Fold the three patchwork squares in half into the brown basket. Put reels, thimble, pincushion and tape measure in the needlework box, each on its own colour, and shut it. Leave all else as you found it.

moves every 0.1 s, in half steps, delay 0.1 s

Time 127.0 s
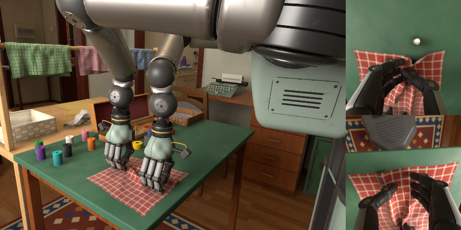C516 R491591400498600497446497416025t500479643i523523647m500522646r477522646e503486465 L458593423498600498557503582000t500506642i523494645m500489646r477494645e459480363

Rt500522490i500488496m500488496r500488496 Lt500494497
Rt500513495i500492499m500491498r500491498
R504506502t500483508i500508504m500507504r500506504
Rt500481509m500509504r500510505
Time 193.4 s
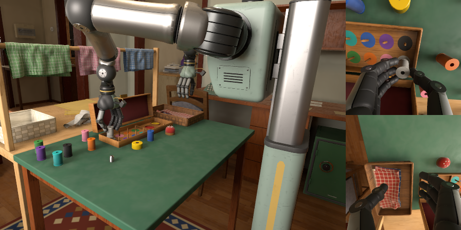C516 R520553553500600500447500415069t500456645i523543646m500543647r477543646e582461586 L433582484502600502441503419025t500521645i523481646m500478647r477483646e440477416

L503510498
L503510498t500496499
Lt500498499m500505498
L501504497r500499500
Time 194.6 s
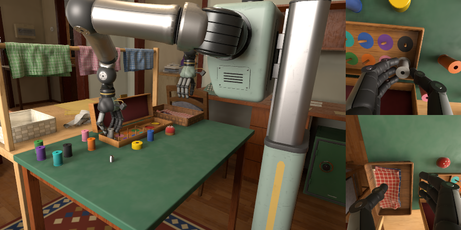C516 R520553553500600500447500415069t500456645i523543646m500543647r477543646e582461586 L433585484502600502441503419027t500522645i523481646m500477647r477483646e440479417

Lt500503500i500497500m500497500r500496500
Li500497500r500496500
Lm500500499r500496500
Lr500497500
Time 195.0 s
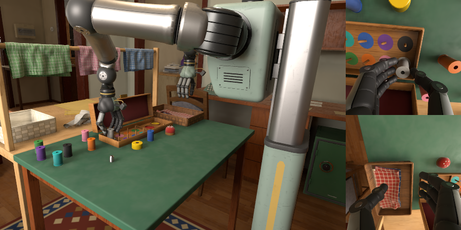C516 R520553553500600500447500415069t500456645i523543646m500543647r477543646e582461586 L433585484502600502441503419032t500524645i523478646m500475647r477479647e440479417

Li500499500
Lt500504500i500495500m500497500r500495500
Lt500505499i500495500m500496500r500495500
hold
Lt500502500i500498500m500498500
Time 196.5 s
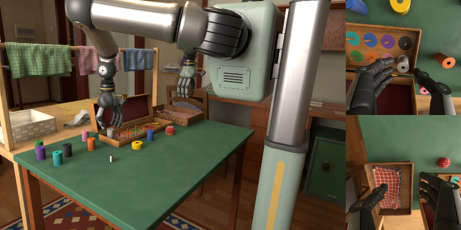C516 R519553553500600500447500415069t500456645i523543646m500543647r477543646e582461586 L433578484501600502441502419043t500531645i523471647m500471647r477471647e440475415

L503472494497500502500i500498500m500498500r500498500e505478504
L503486494e503486501
hold
hold
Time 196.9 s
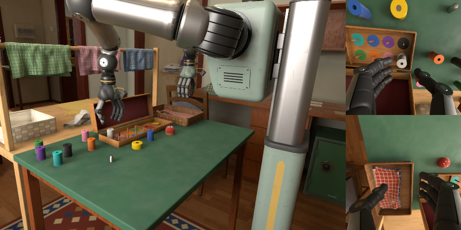C516 R520553553500600500447500415069t500456645i523543646m500543647r477543646e582461586 L434572483500600500441500419047t500533645i523468647m500468647r477468647e441471415

hold
L497500488500508500500
L495496475502516499500
L491492464503524498500
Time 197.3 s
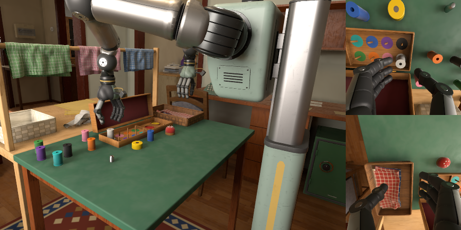C516 R520553553500600500447500415069t500456645i523543646m500543647r477543646e582461586 L433572481500600500438500422048t500533645i523468647m500468647r477468647e441471415

L485492458504530500500
L482492457504532500500
L484492461503532498500
L484494465503534498500
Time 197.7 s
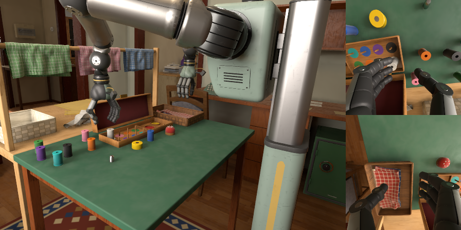C516 R520553553500600500447500415069t500456645i523543646m500543647r477543646e582461586 L430570473502600503422503437048t500533645i523468647m500468647r477468647e440469405

L485498470504534500500
L485500474504532500500
L483500478504532500500e504488484
L480500481505532501500
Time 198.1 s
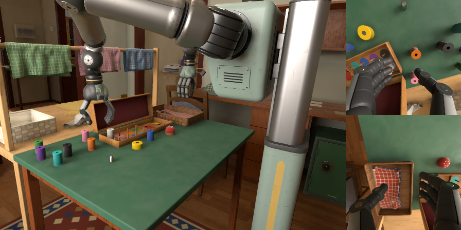C516 R519553553500600500447500415069t500456645i523543646m500543647r477543646e582461586 L426569467504600505409506459048t500533645i523468647m500468647r477468647e441468398

L478500485505532501500
L474500487505532501500
L473502490507532500500
L473502493507532500500e498508497
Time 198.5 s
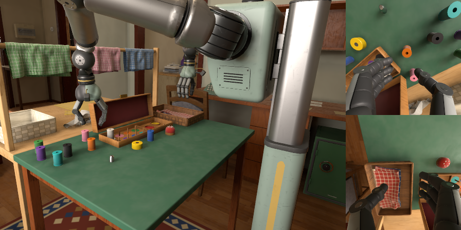C516 R519553553500600500447500415069t500456645i523543646m500543647r477543646e582462586 L421569464505600508402506482048t500534645i523468647m500468647r477468647e441466394

L472500495507534500500e496514498
L472500500507532500500
L473502502507532500500
L475502505508532502500
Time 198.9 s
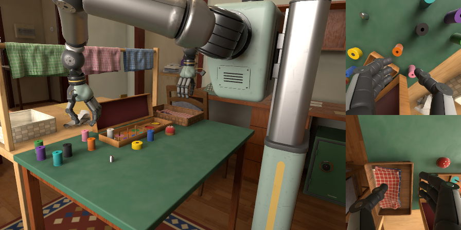C516 R519553553500600500447500415069t500456645i523543646m500543647r477543646e582461586 L414569464508599512401507507048t500534645i523468647m500468647r477468647e441469393

L477502509508532502500
L479506519508534502500
L482510529509534504500
L484516537511532503500e494522534
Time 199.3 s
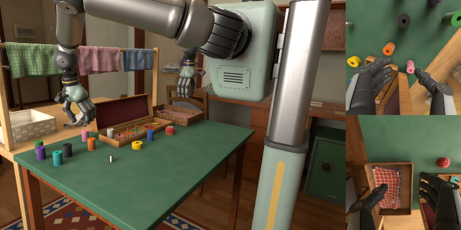C516 R519553553500600500447500415069t500456645i523543646m500543647r477543646e582461586 L409570468511598517407504536048t500534645i523468647m500468647r477468647e440469398

L487522542511530503500e493530536
L488526539509528504500
L492522535506526503500
L497518523504518502500
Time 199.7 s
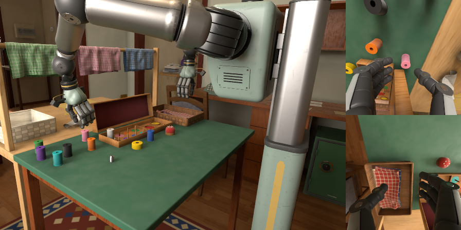C516 R519553553500600500447500415069t500456645i523543646m500543647r477543646e582461586 L406574476513597520415500553048t500534645i523468647m500468647r477468647e439474404

L498512513502510503500
hold
L502502499
hold
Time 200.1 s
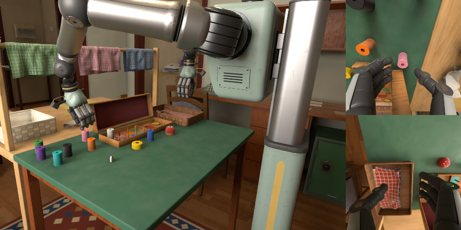C516 R520553553500600500447500415069t500456645i523543646m500543647r477543646e582461586 L406576479513597520419498559048t500534645i523468647m500468647r477468647e439475408

hold
L503512501
L505522504t500499500i500501500m500501500r500501500
L506530506t500497500i500502500m500502500r500502500
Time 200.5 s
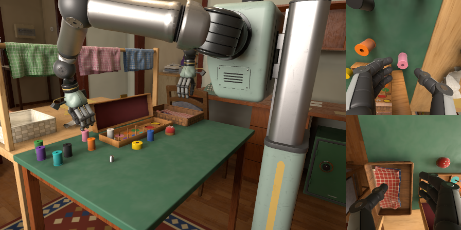C516 R520553553500600500447500415069t500456645i523543646m500543647r477543646e582461586 L406578479513597520419498559048t500533645i523468647m500468647r477468647e439476408

L506532506t500499500i500501500m500501500
L506534503t500499500r500501500
L506528503t500495499i500503499m500503499r500503499
L504520502t500498500i500503500m500503500r500502500
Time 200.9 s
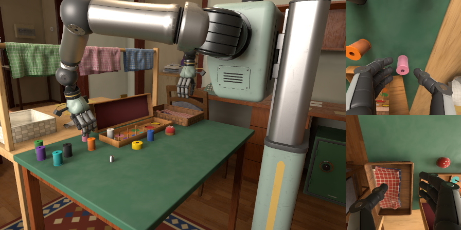C516 R519553553500600500447500415069t500456645i523543646m500543647r477543646e582461586 L407585481513597520419498559045t500532645i523469647m500469647r477470647e439480410

L503512501t500497500i500502500m500502500r500502500
L502506499t500500501
Lt500498500i500501500m500501500r500501500
Lt500501500
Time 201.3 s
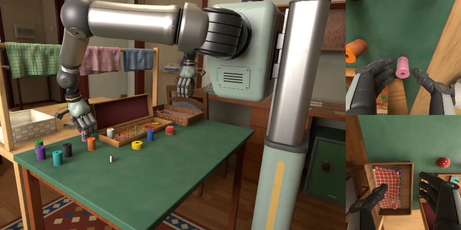C516 R519553553500600500447500415069t500456645i523543646m500543647r477543646e582461586 L407587481513597520419498559040t500530645i523472646m500472646r477472646e439482411

hold
Lt500498500i500501500m500501500r500501500
Lt500495500i500504500m500504500r500505500
Lt500497499i500501500m500501500r500501500
Lt500499500
Lt500498500i500502500m500502500r500502500
Lt500497500i500502500m500502500r500502500
Lt500500501i500501500m500501500r500501500
Lt500499500
Lt500496499i500502500m500502500r500502500
Lt500499500i500501500m500501500r500501500
Lt500496500i500504500m500504500r500504500
Li500504500m500504500r500504500
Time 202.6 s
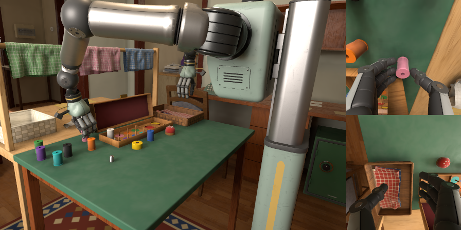C516 R519553553500600500447500415069t500456645i523543646m500543647r477543646e582461586 L407587481513597520419498559029t500523644i523476646m500476646r477477646e439482411

Li500504500m500504500r500504500
Li500499500m500501500r500499500
Lt500494498i500501499m500502499r500501499
Lt500490497i500502499m500504499r500503499
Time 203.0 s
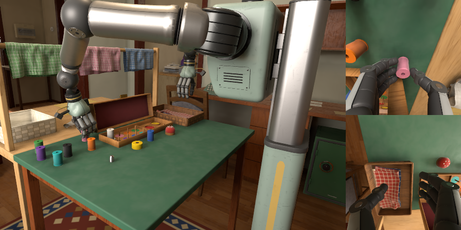C516 R519553553500600500447500415069t500456645i523543646m500543647r477543646e582461586 L407587481513597520419498559026t500522645i523480646m500478647r477480646e439482411

Li500503499m500505498
Lt500492497i500504499m500508498r500504499
L502502499m500510498
hold
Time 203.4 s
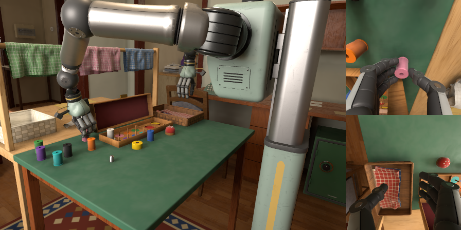C516 R519553553500600500447500415069t500456645i523543646m500543647r477543646e582461586 L407587481513597520419498559024t500518644i523483645m500476647r477483645e439482411

Lt500494498m500511497
L502500499r500501500
L501494497
L501484497
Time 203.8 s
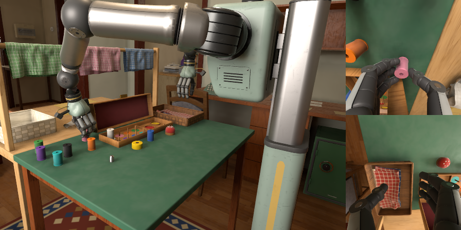C516 R520553553500600500447500415069t500456645i523543646m500543647r477543646e582461586 L407587481513597520419498559024t500518644i523484645m500476647r477484645e439482411

L500474496
L499466491
L501462481500496500500
L503458473499490498500
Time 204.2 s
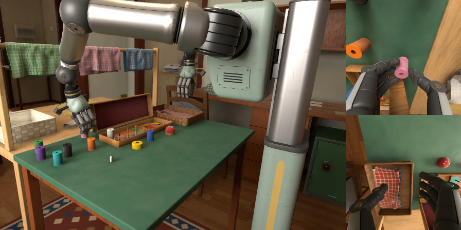C516 R519553553500600500447500415069t500456645i523543646m500543647r477543646e582461586 L407582480513597520419498559024t500518644i523484645m500476647r477485645e439479410

L512458461499480498500
L519460452499468498500
L525470455501466497500
L528482468501468497500
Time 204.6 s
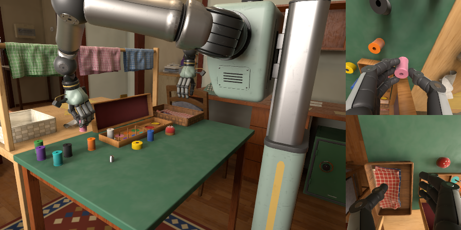C516 R519553553500600500447500415069t500456645i523543646m500543647r477543646e582461586 L408572473510597522411499546024t500518644i523484645m500476647r477485645e439474397

L530492480499468498500e506494462
L530496487499468498500e505496469
L530496492500470500500e505500472
L533496493502470499500e505500476
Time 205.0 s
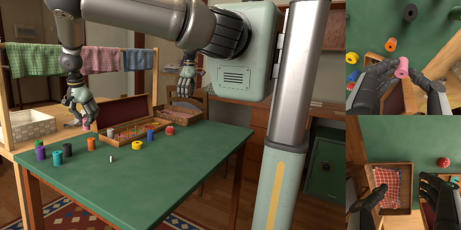C516 R519553553500600500447500415069t500456645i523543646m500543647r477543646e582461586 L414569468505597524403500523024t500518644i523484645m500476647r477485645e441473387

L533498493502470499500e504504479
L532498495502470499500e504502486
L531500501502470499500e502502492
L530500504500472500500
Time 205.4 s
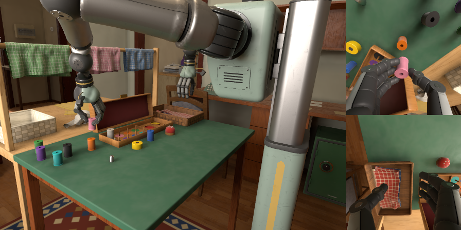C516 R519553553500600500447500415069t500456645i523543646m500543647r477543646e582461586 L421569467500597525400500500024t500518644i523484645m500476647r477485645e442474381

L528500505500470500500
L526500506502470499500
L523502508502470499500
L520502511500470500500
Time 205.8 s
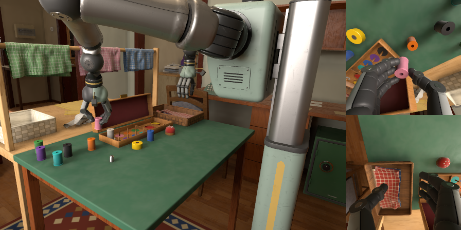C516 R519553553500600500447500415069t500456645i523543646m500543647r477543646e582461586 L426568468494597525402500478024t500518644i523484645m500476647r477485645e442475381

L520500519500470500500t500494499i500501500m500512496
L522500522500468500500
L526502524500466500500
L527504526499468498500
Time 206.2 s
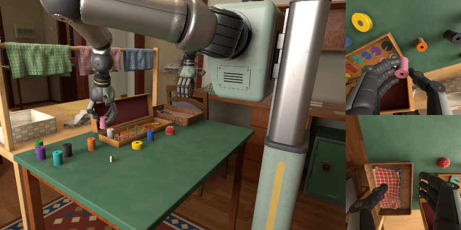C516 R519553553500600500447500415069t500456645i523543646m500543647r477543646e582461586 L430568472488597523410500456024t500519644i523485645m500477646r477485645e441475385

L527504531499468498500
L526502533500468500500t500494498m500510497e495490556
L527502535500472500500i500500501m500509498e497490559
L526504538500474500500t500495499i500499501r500500501e499494563
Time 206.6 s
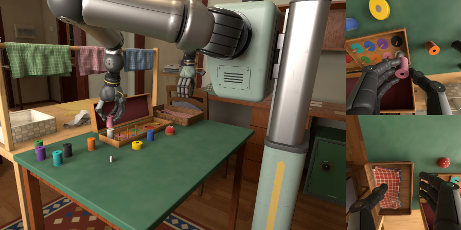C516 R519553553500600500447500415069t500456645i523543646m500543647r477543646e582461586 L436569479483597520424500435024t500519645i523485645m500477646r477485645e439474396

L524508546500476500500t500496499
L520510551500478500500m500508498r500499500
L513514546500484500500t500497499i500499500m500507498r500499500
L507518535500490500500t500498500i500498501m500506499r500498501
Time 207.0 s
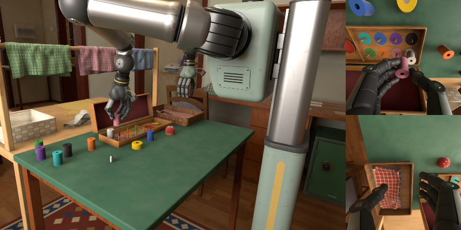C516 R520553553500600500447500415069t500456645i523543646m500543647r477543646e582461586 L441570490480597516438500422024t500519645i523484645m500477647r477485645e440475413

L502520520t500499499m500505499r500498501
L499522505
L499520498t500498499i500498500m500504499r500499500
L501516497i500499500m500505499
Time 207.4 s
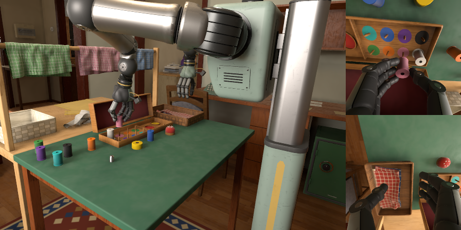C516 R520553553500600500447500415069t500456645i523543646m500543647r477543646e582461586 L441575494479597515440499420025t500521645i523483646m500478647r477483646e440478417

Lt500495499i500500499m500506499r500501500
Lt500493498i500502499m500507498r500502499
hold
Lm500508498
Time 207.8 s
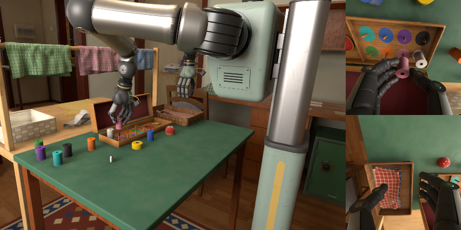C516 R520553553500600500447500415069t500456645i523543646m500543647r477543646e582461586 L441576494479597515440500420025t500520645i523482646m500478647r477483646e440478417

Lt500495498m500507498
L501504497
L500506500t500496499r500499501
L500508500
L502510499m500508498
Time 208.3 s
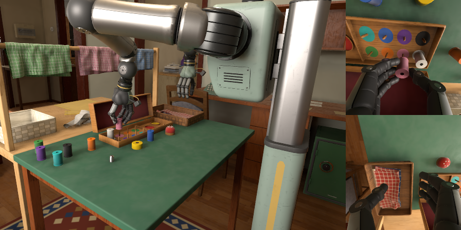C516 R520553553500600500447500415069t500456645i523543646m500543647r477543646e582461586 L441576494479597515440500420024t500519645i523483645m500477647r477484646e440479417

L502512499
L502512499m500506499
L501514497t500496499i500500501
L501516497i500499501
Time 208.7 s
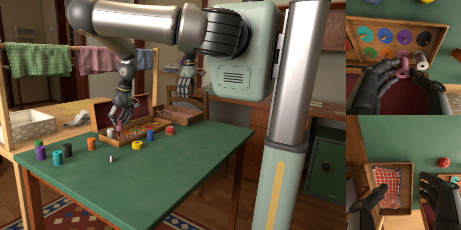C516 R520553553500600500447500415069t500456645i523543646m500543647r477543646e582461586 L441579494479597515440500420025t500520645i523483645m500478647r477483646e440480418

L501516497t500497499
L502516499t500498500m500505499r500499500
L502514499i500499500
L501510497t500499500m500504499
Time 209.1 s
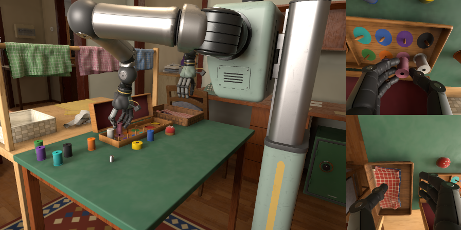C516 R520553553500600500447500415069t500456645i523543646m500543647r477543646e582461586 L441582494479597515440500420025t500520645i523483646m500477647r477483646e440482418

L501506497i500499500r500499500
Li500499500
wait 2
Lt500499500m500502500
Lt500499500m500501500
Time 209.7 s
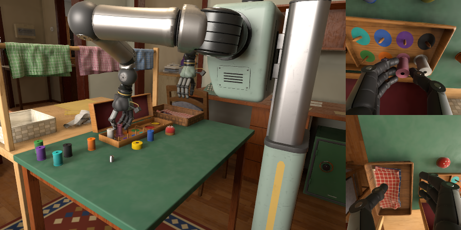C516 R520553553500600500447500415069t500456645i523543646m500543647r477543646e582461586 L441583494479597515440500420026t500521646i523481646m500477648r477482646e440483418

Lt500501500m500499500
L502500499i500499500r500499500
Lt500502500i500498500m500499500r500498500
Li500498500m500498500r500498500
Lt500503500i500498500m500499500r500498500
Lt500502499m500501499r500498500
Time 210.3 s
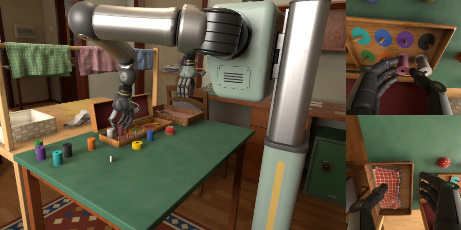C516 R520553553500600500447500415069t500456645i523543646m500543647r477543646e582461586 L441583494479597515440500420030t500523646i523480646m500475648r477480646e440483419

Lt500501499i500499500m500502499
L501502497m500502499
Lt500502500i500497500m500499500r500497500
L502502499
hold
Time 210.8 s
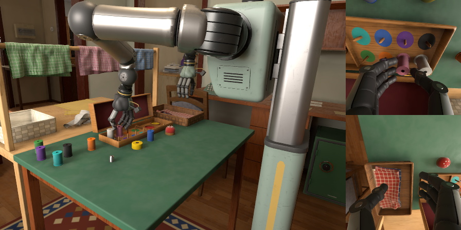C516 R520553553500600500447500415069t500456645i523543646m500543647r477543646e582461586 L441583494479597515440500420030t500524645i523478646m500477647r477478646e440483419

Lt500501500m500499500
hold
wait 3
L501494497e501488502
L501488497t500501500i500499500r500499500e501484497
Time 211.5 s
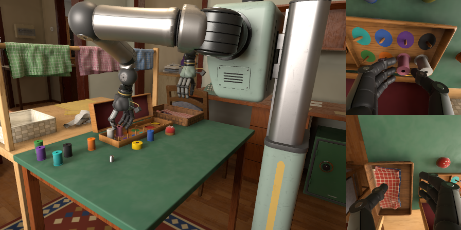C516 R520553553500600500447500415069t500456645i523543646m500543647r477543646e582461586 L441583495479597515440500420033t500526645i523476647m500475647r477476647e440483419

L502482499e501484497
L501478497500498500500i500499500m500499500r500499500e501484497
L500474496499498498500t500502500i500498500m500498500r500498500
L498478489496500493500i500499500r500499500
